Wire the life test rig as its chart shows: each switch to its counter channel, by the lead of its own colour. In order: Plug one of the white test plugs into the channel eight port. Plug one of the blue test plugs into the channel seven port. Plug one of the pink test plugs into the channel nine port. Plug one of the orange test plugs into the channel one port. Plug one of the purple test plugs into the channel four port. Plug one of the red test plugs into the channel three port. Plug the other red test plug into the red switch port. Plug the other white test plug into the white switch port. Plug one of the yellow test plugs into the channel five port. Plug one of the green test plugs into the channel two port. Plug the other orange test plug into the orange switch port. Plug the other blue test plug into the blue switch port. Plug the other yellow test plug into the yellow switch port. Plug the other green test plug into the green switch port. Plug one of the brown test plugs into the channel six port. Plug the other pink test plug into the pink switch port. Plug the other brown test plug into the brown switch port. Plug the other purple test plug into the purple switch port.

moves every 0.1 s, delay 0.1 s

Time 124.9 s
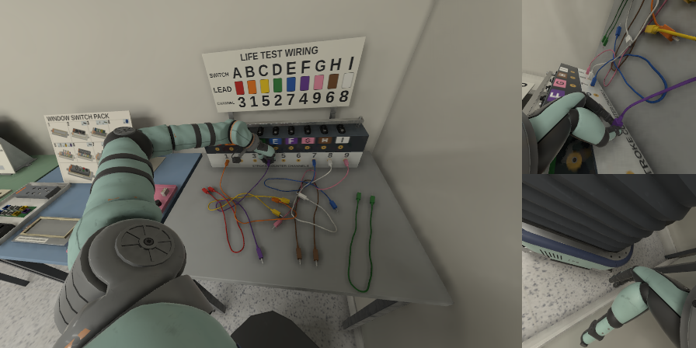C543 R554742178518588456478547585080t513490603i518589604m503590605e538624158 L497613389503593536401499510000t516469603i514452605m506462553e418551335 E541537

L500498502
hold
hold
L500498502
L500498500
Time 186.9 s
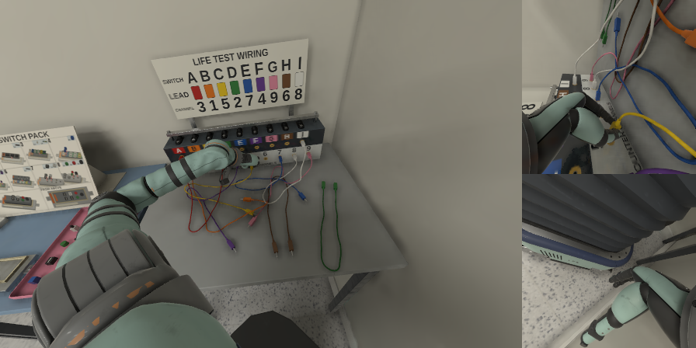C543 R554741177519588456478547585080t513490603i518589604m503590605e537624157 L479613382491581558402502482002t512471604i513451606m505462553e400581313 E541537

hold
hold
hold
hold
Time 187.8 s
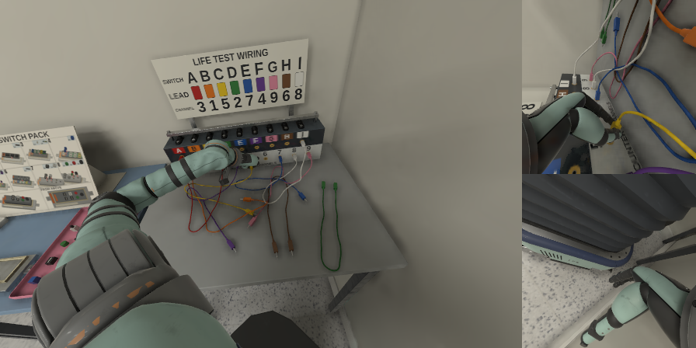C543 R554741177519588456478547585080t513490603i518589604m503590605e537624157 L479613382491581558402502483002t513471605i513451606m505462553e400581313 E541537

L501498504495501499500
L501497503495501499500
L501497502
L500497502499500500500
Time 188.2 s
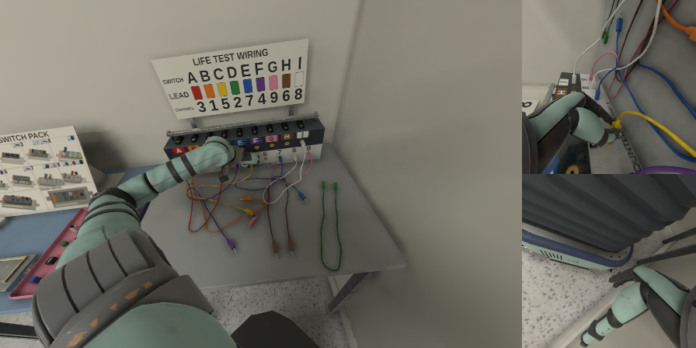C543 R554741177519588456478547585080t513490603i518589604m503590605e537624157 L479613383493584553401502484002t513471605i513451606m505462553e401578315 E541537

L499498503
L500498503
L500498502t501491497i502509497
L500498501
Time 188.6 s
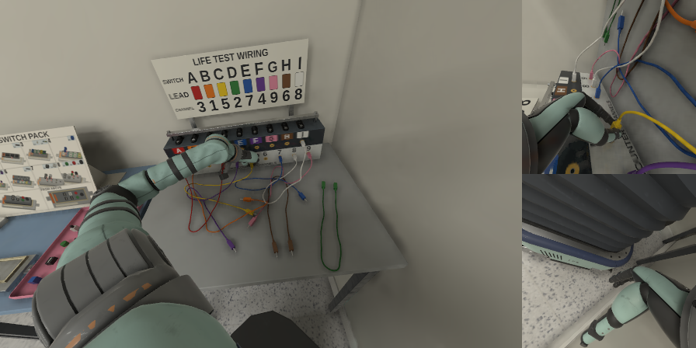C543 R554741177519588456478547585080t513490603i518589604m503590605e537624157 L479613385493585552401502484002t513471605i513451606m505462553e402578316 E541537

Lt500490496i502510496
Lt500488496i501512496
Lt501486495i502514495
Lt501484494i503515494
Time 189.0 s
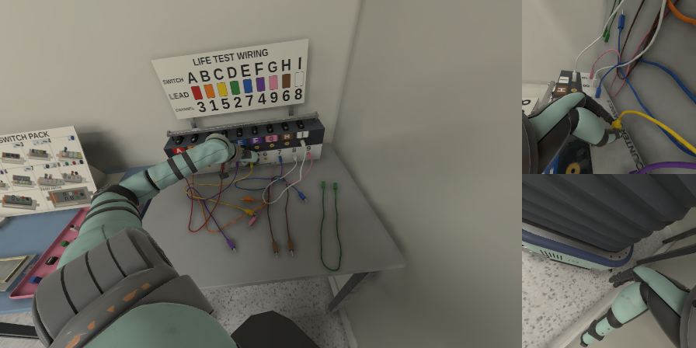C543 R554741177519588456478547585080t513490603i518589604m503590605e537624157 L479613385493585552401502484002t513471604i514451605m505462553e402578317 E541537

Lt501481493i503518492
L499498500500501500500t503474488i504526486
L499498500t502478491i500522489
L499498502500501500500t503475489i501524487
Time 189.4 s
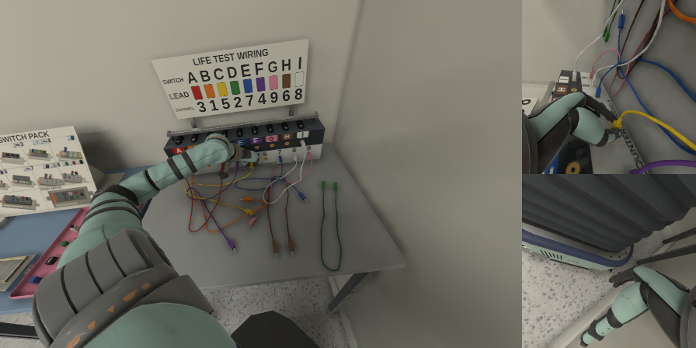C543 R554741177519588456478547585080t513490603i518589604m503590605e537624157 L479613385493585552401502484001t513470604i518452606m505462553e402578316 E541537

L499499506t504472486i504528484e503503501
L498499508t506468483i506531481
L497500509t506465479i507533478
L497500510t506463477i508535475
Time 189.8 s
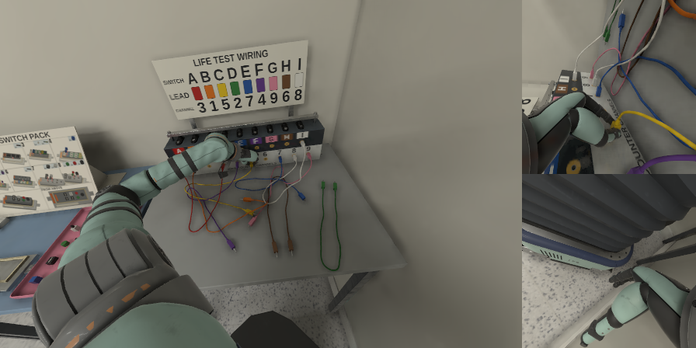C543 R554742177519588456478547585080t513490603i518589604m503590605e538624158 L479613387494585552401502485001t513470604i514452605m505462553e402579317 E541537

L497500512
L497501511t505464478
hold
L498500506
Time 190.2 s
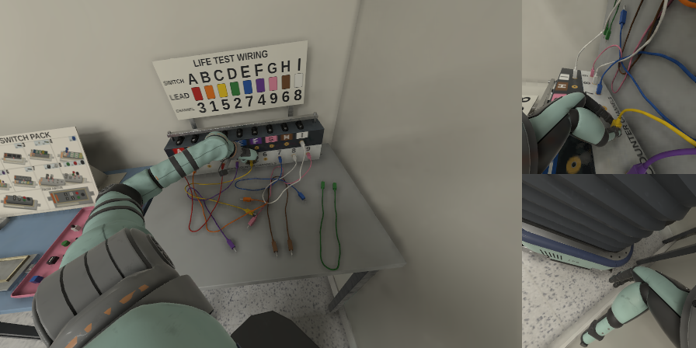C543 R554742178518588456478547585080t513490603i518589604m503590605e537624158 L479613390494585552401502486000t514469604i514452605m505462553e403579319 E541537

L500499503
L500499502
hold
hold
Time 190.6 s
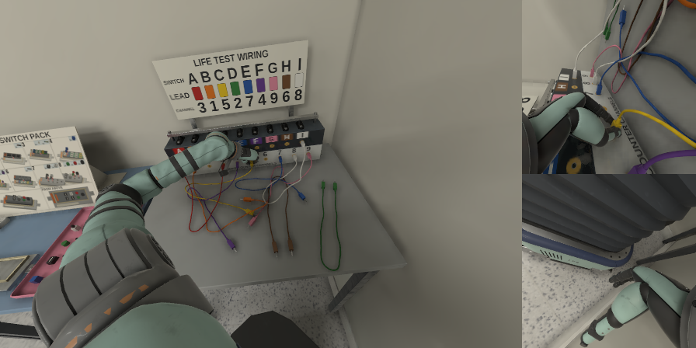C543 R554742177519588456478547585080t513490603i518589604m503590605e538624158 L479613389494585552401502485000t514470604i514452605m505462553e403578318 E541537

L500498500
L500498497
L500498497
Lt505471486i506529484
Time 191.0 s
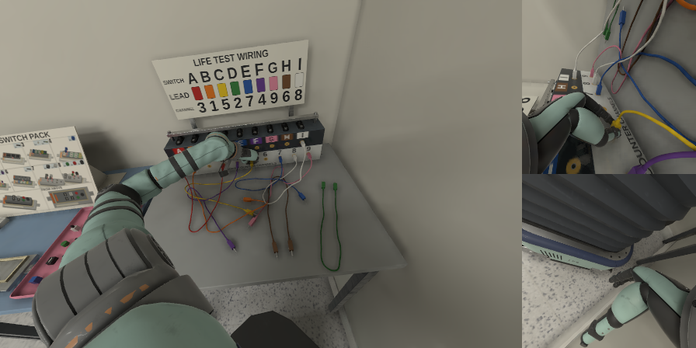C543 R554742177519588456478547585080t513490603i518589604m503590605e538624157 L479613388494585552401502485000t512469604i514452605m505462553e403578317 E541537

Lt502490497i502511496
Lt501501500i500499500
Lt501501500
Lt501501500i500499500
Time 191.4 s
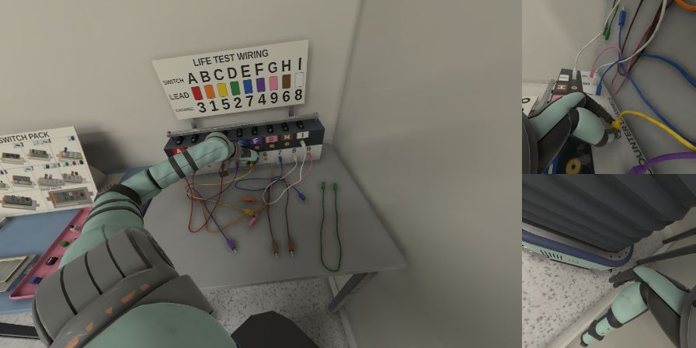C543 R554742177519588456478547585080t513490603i518589604m503590605e538624157 L479613388494585552401502485002t512471604i514451606m505462553e403578317 E541537

Lt501502500i500499500
Lt501505499i500495499m500500501
Lt500505500i499495499m500501505
Lt500503500i499496500m500501504
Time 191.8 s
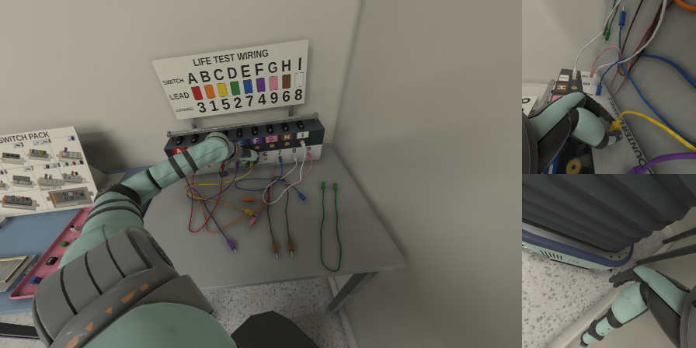C543 R554742177519588456478547585080t513490603i518589604m503590605e538624157 L479613388494585552401502485008t513475604i514447605m505462553e403578317 E541537

Li499499500m500501506
L501497498m500499503
L501488494m500499503
L503477490t500497500i500502500m500500504
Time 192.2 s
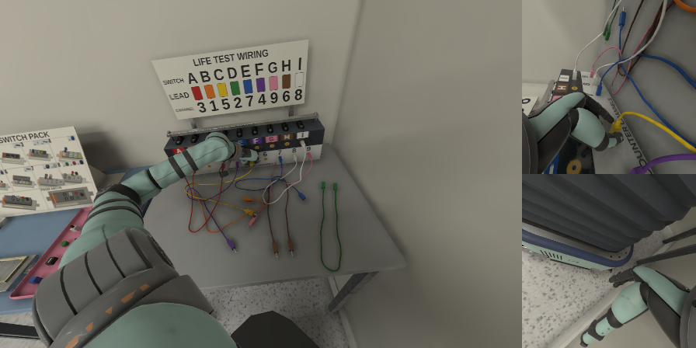C543 R554742177519588456478547585080t513490603i518589604m503590605e538624157 L479613387494585552401502485011t513477604i513445605m505463559e403578317 E541537

L509465488499502500500t500496500i500504500m500501503
L516457487499504500500i500504500
L525458486498505500500t500497500i500505500
L532464485498506500500t500497500i501505500e514482517
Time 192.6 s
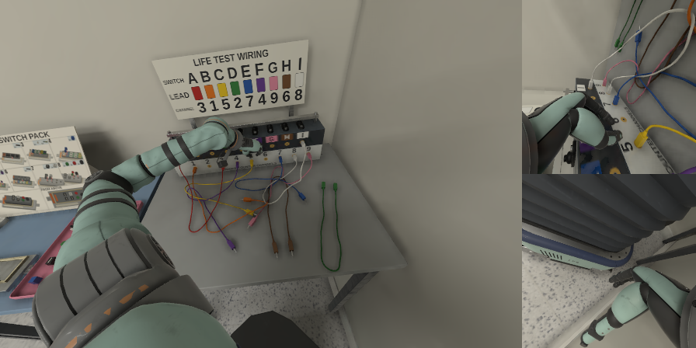C543 R554742177519588456478547585080t513490603i518589604m503590605e538624157 L485598382495585552401502489005t513473604i513448605m505463562e402569320 E541537

L539475483497507500500t500497500e522493520
L544487480497509500500t500497500
L547494480497509500500t501492498i501509497m500500499
L548497479497509500500t500499500i500501500m500500501
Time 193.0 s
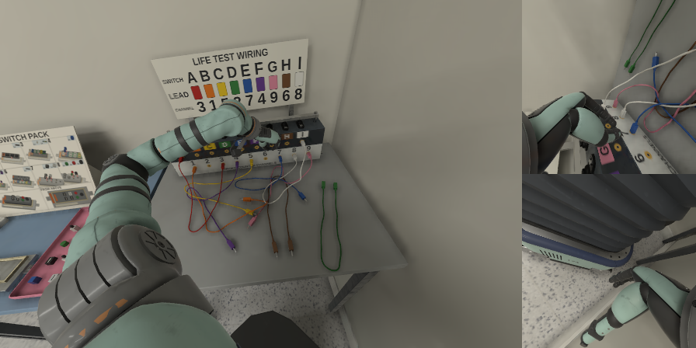C543 R554741177519588456478547585080t513490603i518589604m503590605e537624157 L502589375500588548400501500000t513470604i514453605m505463562e411564328 E541537

L548498479496510499500t501494498i501506498m500500499
L547499479496510499500t502484493i503515492m500500498
L547501479497509500500t500499500i500501500m499500500
L546505479497509500500t500498499i500502499m500500497e544516510
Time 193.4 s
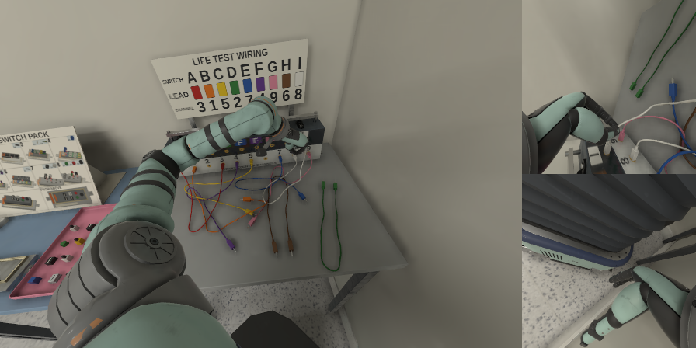C543 R554741177519588456478547585080t513490603i518589604m503590605e537624157 L523589366506590543401500514000t513465603i514458603m505463561e427568336 E541537

L541516481497508500500t500501500i500499500
L535528484498507500500t499502501i499496501m500500502
L526538488499505500500m500500502
L519542491499504500500
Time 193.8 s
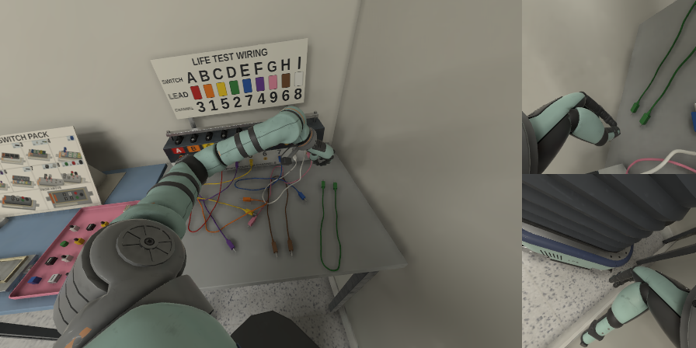C543 R554741177518588456478547585080t513490603i518589604m503590605e537624156 L540599358510592539403500525000t513468604i514455605m505463561e444576339 E541537

L511535494m500500501
L504523497
L501512498
L500506499
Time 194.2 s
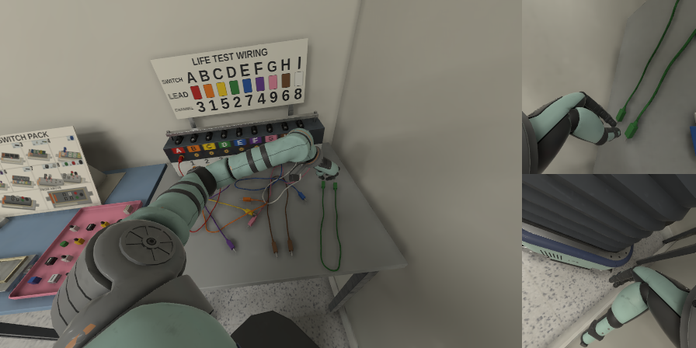C543 R554741177519588456478547585080t513490603i518589604m503590605e537624156 L544612356510592538404500527000t512468604i513453605m505463562e448585336 E541537

L499502499
hold
hold
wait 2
L500502501500501500500
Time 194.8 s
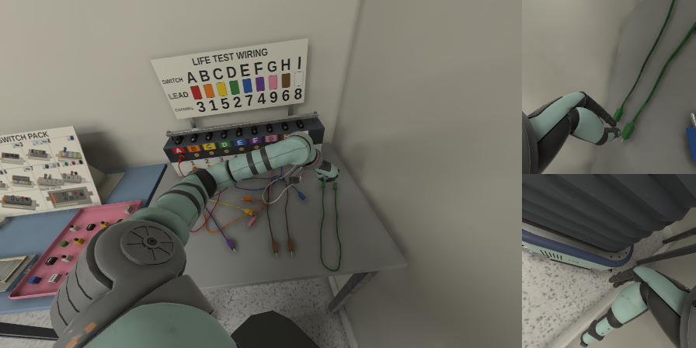C543 R554741177519588456478547585080t513490603i518589604m503590605e537624156 L545614356511592538404500527000t512468604i513453605m505463562e448586335 E541537

L499506503
L499507502
L499506500
L500504499
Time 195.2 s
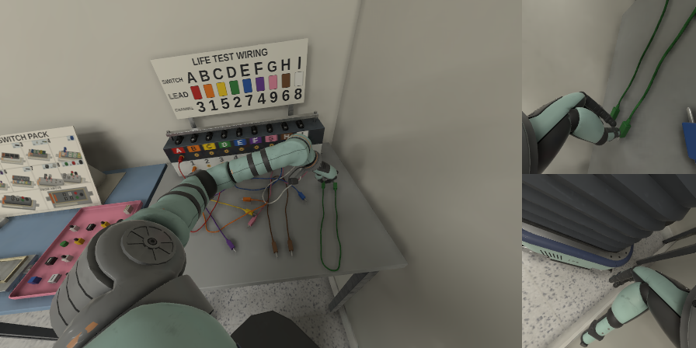C543 R554741177519588456478547585080t513490603i518589604m503590605e537624156 L544617357511592537404500528000t512468604i513453605m505463562e448587335 E541537

L500502499t500504500i499497500
Lt500509500i499491500
hold
hold
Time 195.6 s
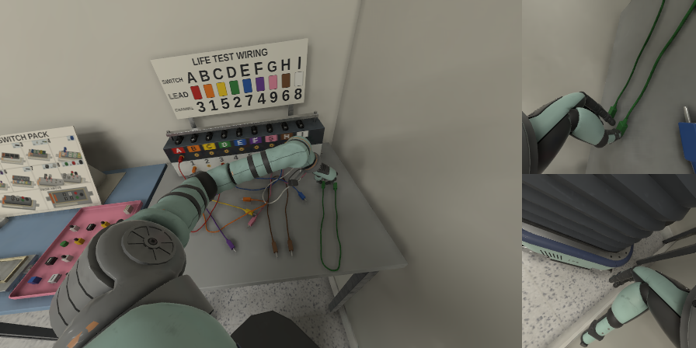C543 R554741177519588456478547585080t513490603i518589604m503590605e537624156 L544618358511592537404500528005t512474604i513448605m505463562e448588334 E541537

hold
hold
Li500499500
L500503499
L499507499
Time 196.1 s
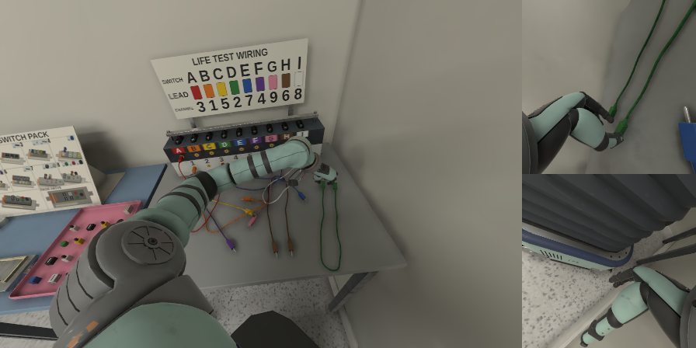C543 R554741177519588456478547585080t513490603i518589604m503590605e537624156 L545618358511592538404500528011t512477604i513444605m505463562e448588334 E541537

L499507499
L500504500
hold
hold
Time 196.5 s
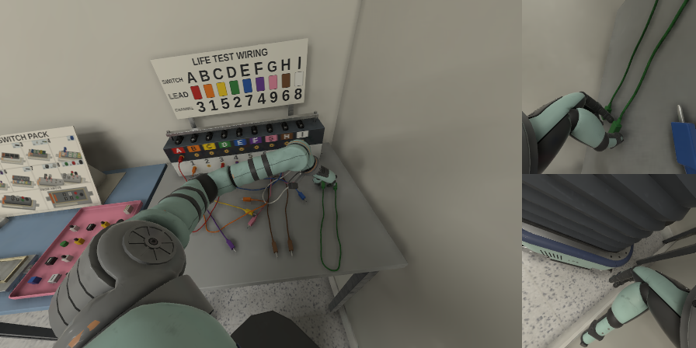C543 R554741177519588456478547585080t513490603i518589604m503590605e537624156 L545621358511592537404500528011t512477604i513444605m505463562e448589333 E541537

Lt501498500i500502500
Lt500496500i500504500
Lt500496500i500504500
Lt500496500i500505500
Lt500496500i500505500
Li500505500
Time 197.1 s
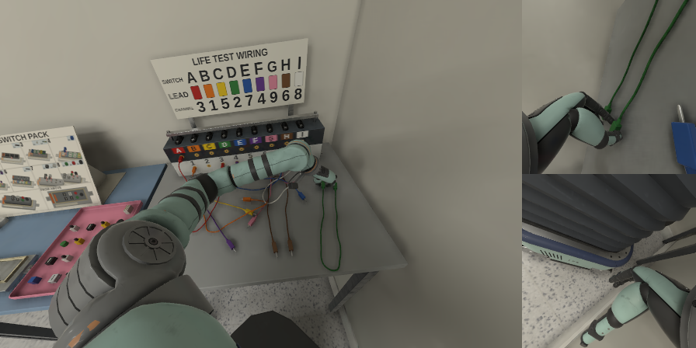C543 R554741177519588456478547585080t513490603i518589604m503590605e537624156 L545621358511592537404500528005t513473604i513448605m505463562e448590333 E541537

Lt500496500i501505500
L499499499t501498499i501504499
Lt501493498i501507497m500500498
Lt501490496i502511495m500500497
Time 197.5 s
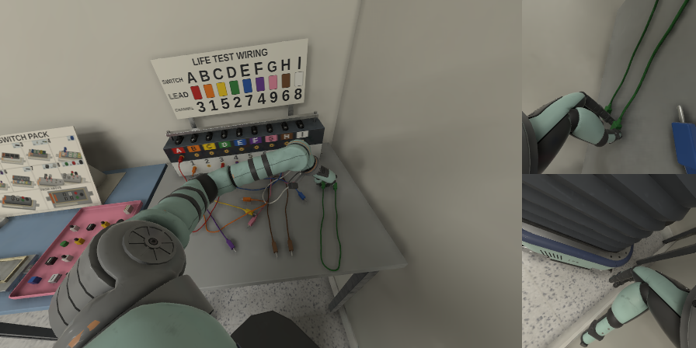C543 R554741177519588456478547585080t513490603i518589604m503590605e537624157 L545621358511592538404500528002t513472605i513450606m505463562e448589333 E541537

Li502510496
Lt501489497m500500497
Lt501493498i501506498
Lt500495499i500504499m500500497
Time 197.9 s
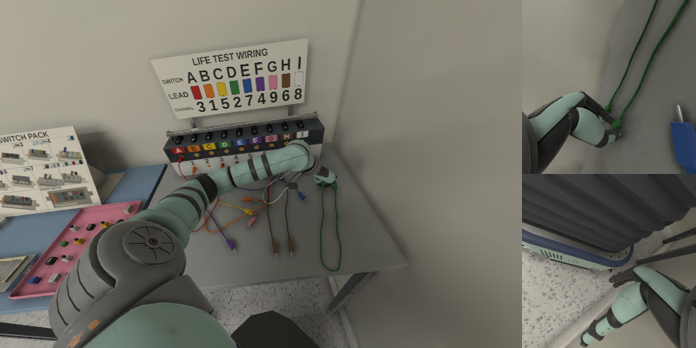C543 R554741177519588456478547585080t513490603i518589604m503590605e537624156 L544621358511592537404500528001t513471604i514452605m505463559e448590333 E541537

hold
Lm500500498
hold
hold
hold
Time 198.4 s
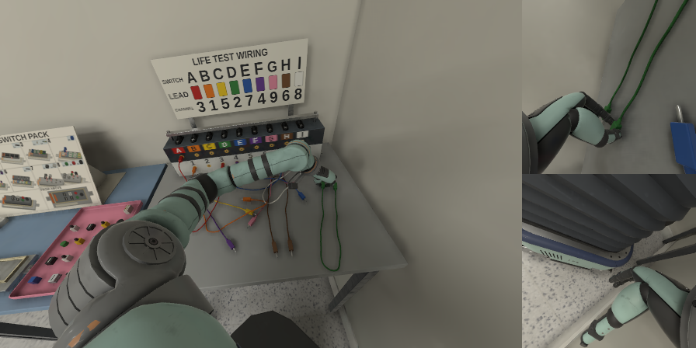C543 R554741177519588456478547585080t513490603i518589604m503590605e537624157 L544621358511592537404500528002t513472604i513451605m505463556e448590333 E541537

hold
L499494500t501492498i501507498
L499486500i501508498m500500498
L499476499t501491497
L497467499e500487506
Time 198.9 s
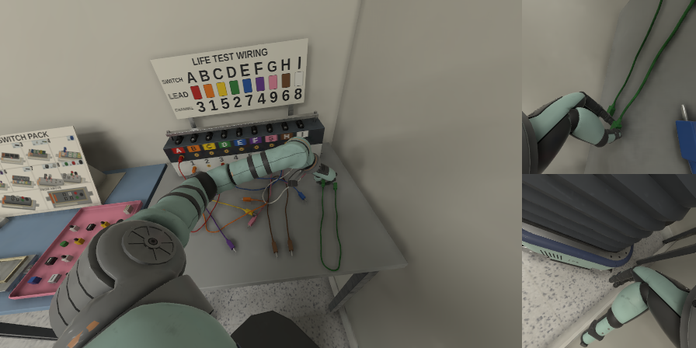C543 R554741177519588456478547585080t513490603i518589604m503590605e537624156 L544618358511592538404500528002t513471604i513451606m505463555e448588334 E541537

L490458501m500499498
L483452502500499500500i502510496
L476453503500497500500t501490497i502512496
L470458504500497500500t501487496i502513495
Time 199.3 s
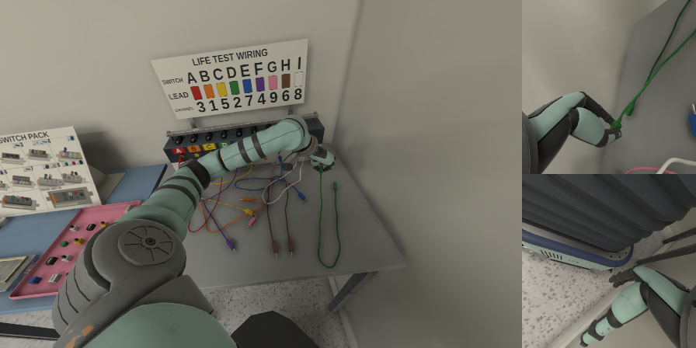C543 R554741177519588456478547585080t513490603i518589604m503590605e537624157 L539600359511592538404500527002t513471604i513451605m505462553e445580338 E541537

L460471505500496500500t502485495i503515494
L452484506500495500500t502483494i503516493
L448492507500495500500t502482493i503518492e452486485
L446497507500495500500e451486480
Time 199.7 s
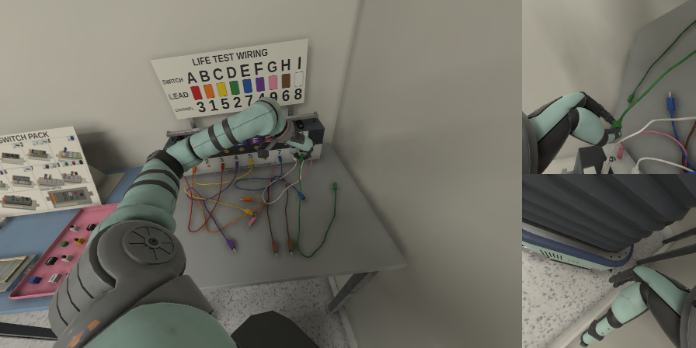C543 R554741177519588456478547585080t513490603i518589604m503590605e537624157 L521589361509592539402501520001t513470604i514452605m505462553e429569337 E541537

L446499508500495501500t503482493e453483477
L447500507500495501500e458482475
L447499507500495501500e460484472
L448499507500495501500e466494472
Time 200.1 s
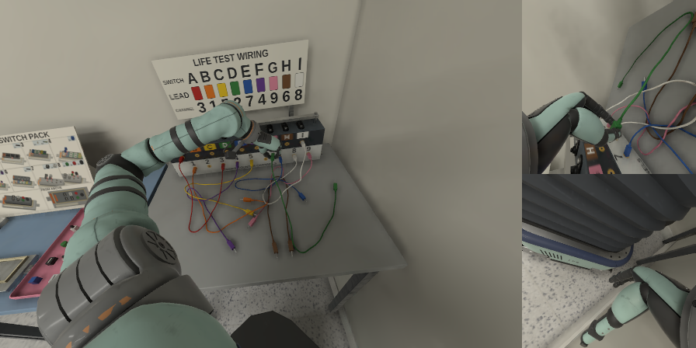C543 R554742177519588456478547585080t513490603i518589604m503590605e538624157 L498589365506591540401501513001t513470604i514452605m505462553e409563327 E541537

L448499507500494501500e470506471
L447499507501494501500
L446499507501494501500
L446499507500494501500
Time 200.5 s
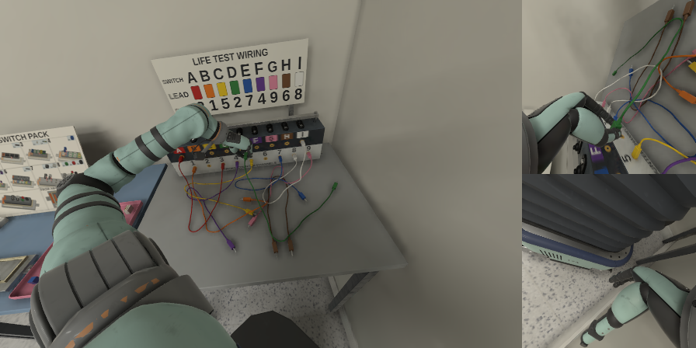C543 R554741177519588456478547585080t513490603i518589604m503590605e537624157 L475589368503591541400501505001t513470604i514452605m505462553e395565314 E541537

L446499508500494501500
L447501508500495501500
L449509507500495501500
L453518506501495502500
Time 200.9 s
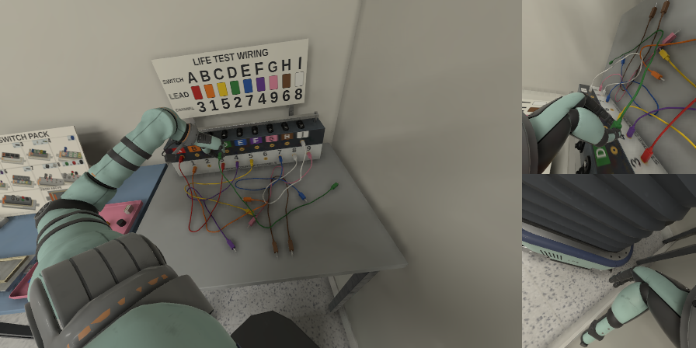C543 R554741177519588456478547585080t513490603i518589604m503590605e537624157 L452590372500591541400501498001t513470604i514452605m505462553e389571303 E541537

L462530505501495502500
L471539504500496501500
L481537506
L489529508
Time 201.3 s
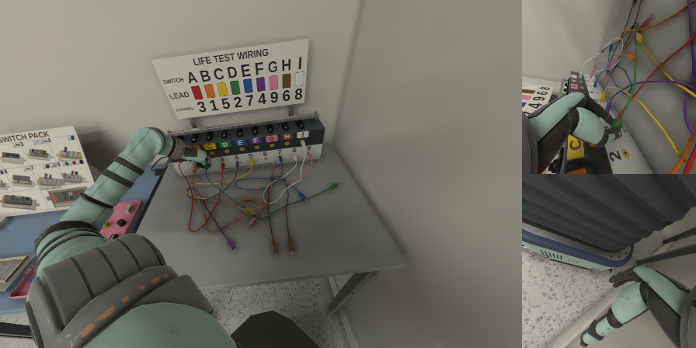C543 R554741177519588456478547585080t513490603i518589604m503590605e538624157 L437604375498591541400501492001t513470604i514452605m505462553e387581294 E541537

L495519508
L498511507
L499505505t502485494i502515494
L500501502t502490497i501509497
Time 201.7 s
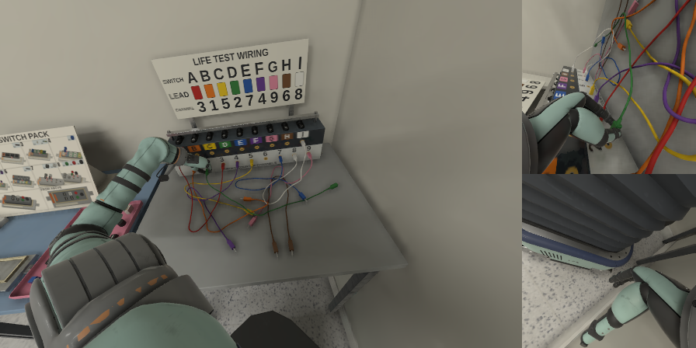C543 R554741177519588456478547585080t513490603i518589604m503590605e537624157 L434612379497591541400500492001t513470604i513452605m505462553e390586294 E541537

L500500500t502492498i501507498
Li501508497
hold
Lt500492497
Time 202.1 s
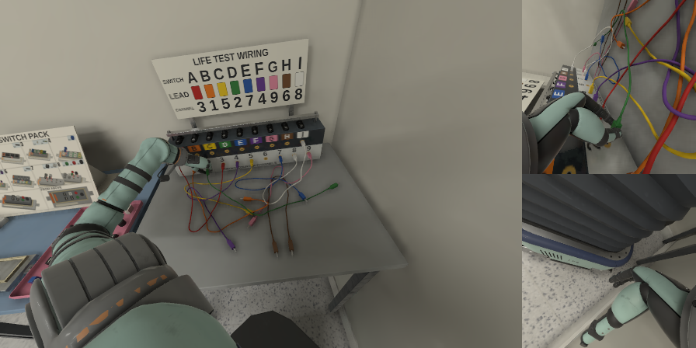C543 R554741177519588456478547585080t513490603i518589604m503590605e537624157 L434613379497591541400500492002t514471605i513451605m505462553e390586295 E541537

hold
hold
hold
hold
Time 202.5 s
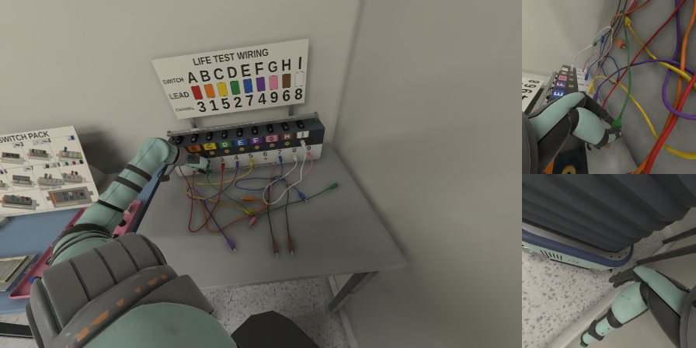C543 R554741177519588456478547585080t513490603i518589604m503590605e537624157 L434613379497591541400500492002t514471604i513451605m505462553e390586295 E541537

L501498500
hold
L501497499
hold
hold
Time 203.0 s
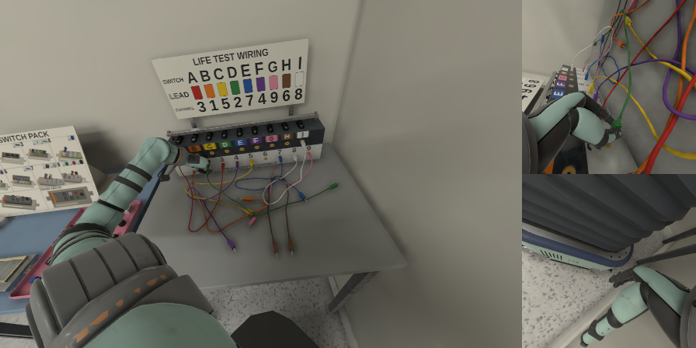C543 R554741177519588456478547585080t513490603i518589604m503590605e537624157 L435613379497591541400500492002t514471604i513451605m505462553e390586295 E541537

hold
L500498501500503500500
L500498502499506500500
L501498502499505500500
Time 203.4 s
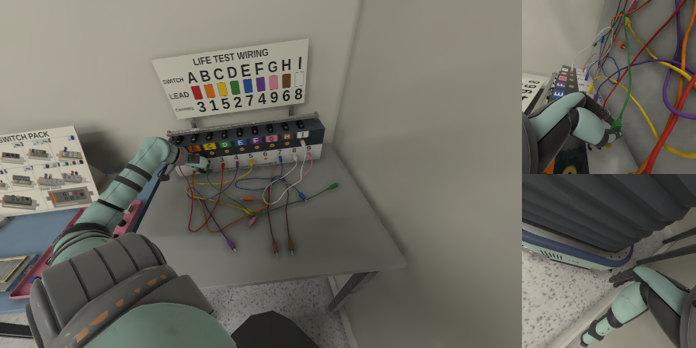C543 R554741177519588456478547585080t513490603i518589604m503590605e537624157 L434613380498591541400500494002t514471604i513451605m505462553e390586296 E541537

L501498502500504500500
L500498503
L500498503
L500498503
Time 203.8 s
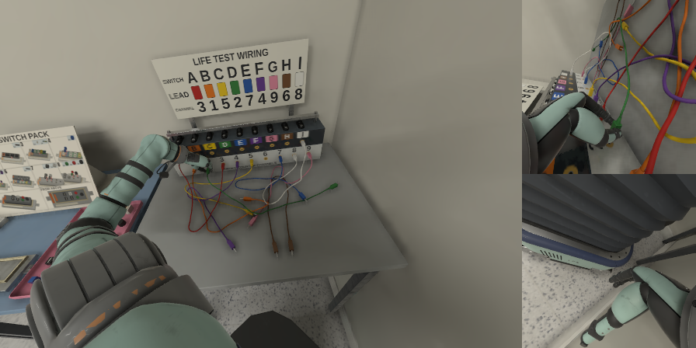C543 R554741177519588456478547585080t513490603i518589604m503590605e537624157 L435613381500591541400500500002t514471604i513451605m505462553e391585298 E541537

L500498502
hold
Lt499491497i502509497
Lt499489497i502511496
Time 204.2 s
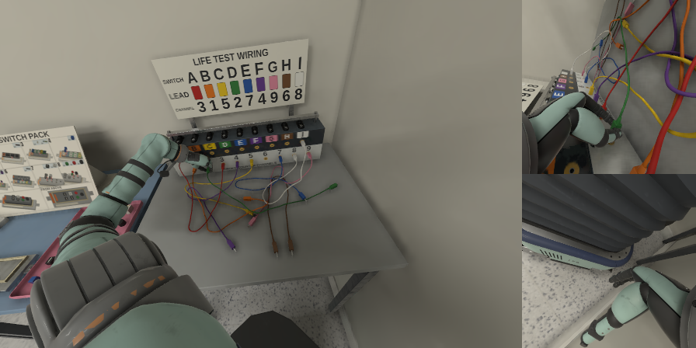C543 R554741177519588456478547585080t513490603i518589604m503590605e537624157 L434613382500591541400500500002t514471604i513451605m505462553e392585299 E541537

Lt499487496i502513495
Lt499492498i501509497
L501498500t500490497i502510497
Lt500488496i502512496
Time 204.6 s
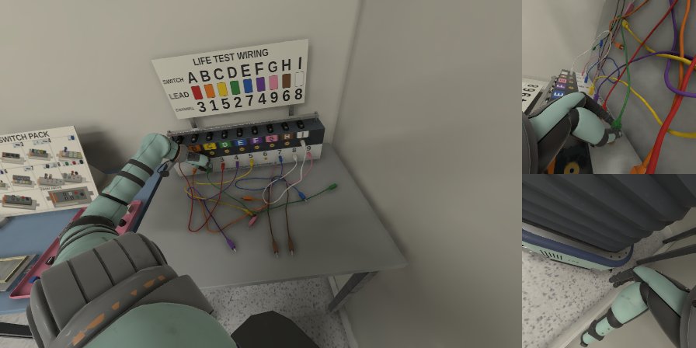C543 R554741177519588456478547585080t513490603i518589604m503590605e537624157 L434613382500591541400500500002t513471604i513451605m505462553e392585299 E541537

L500499500t501480492i504520491m500500501
L499499500501499500500t503470484i506530482
L498498502502498500500t504464478i508536476
L498499505
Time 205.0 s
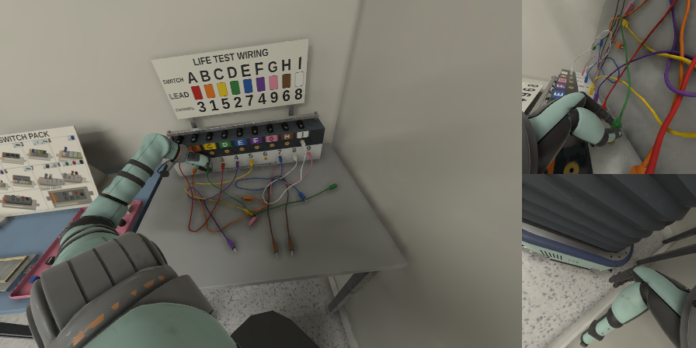C543 R554741177519588456478547585080t513490603i518589604m503590605e537624157 L434613382500591541400500499000t514470604i513452605m505462553e392585299 E541537

L499499507m500500499
L498500509i508536475
L498500510t504466479
L498500511
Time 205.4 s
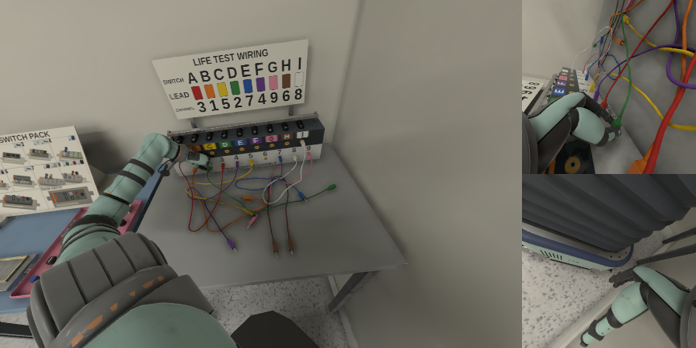C543 R554741177519588456478547585080t513490603i518589604m503590605e537624157 L434613385500591542400500499000t514468603i514451605m505462553e392585301 E541537

L497501511
hold
L498500505
L501500502
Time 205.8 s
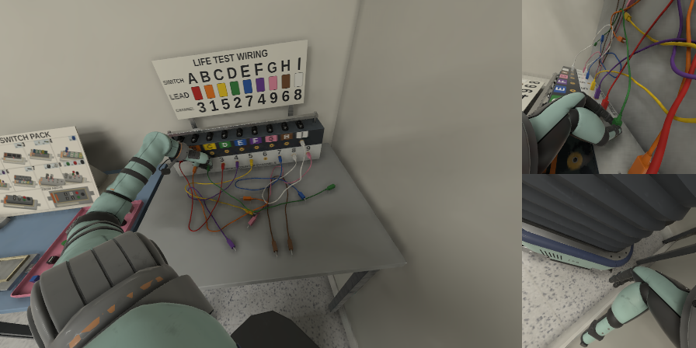C543 R554742178518588456478547585080t513490603i518589604m503590605e537624158 L433613387500591542400500499000t516468603i514450606m505462552e393585303 E541537

L502499501
hold
hold
L501498499
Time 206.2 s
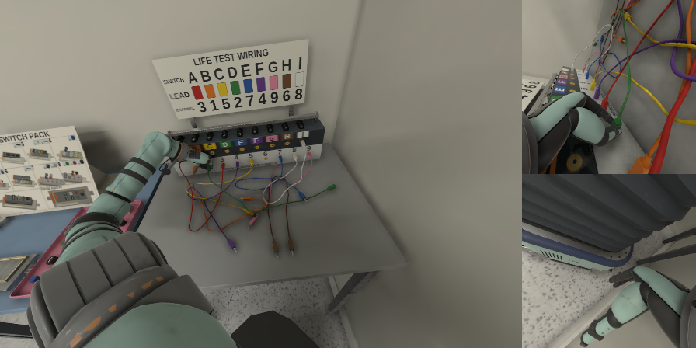C543 R554741177519588456478547585080t513490603i518589604m503590605e538624157 L434613386500591542400500499000t516468603i514451605m505462552e393585302 E541537

L501498497
Lt504466479
Lt503473486i506529484
Lt501490496i502511496
